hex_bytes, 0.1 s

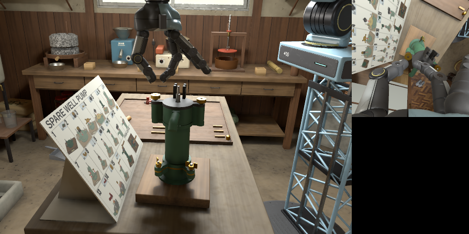R -44 182 751, 1 100 1, 96 -1 27, 9, tips 0 -17 176, 30 125 157, 0 15 178, -30 125 157. Base. Camera 1392, 1 37 93, 100 -2 0

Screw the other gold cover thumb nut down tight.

8017E987D7FA80D781F07800800800800800800800800800800800800800800800
